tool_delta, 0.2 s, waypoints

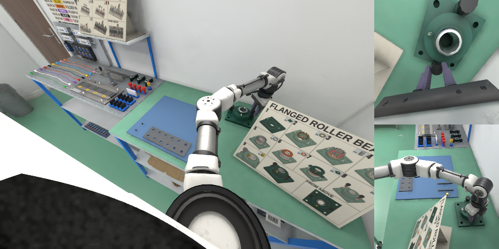R 393 512 526, 0 100 0, -16 0 99, 26. Base. Head 26 50. Camera 1433, 0 77 64, 100 0 0

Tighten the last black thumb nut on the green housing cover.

R500500500500500501492 B500500500 E499500
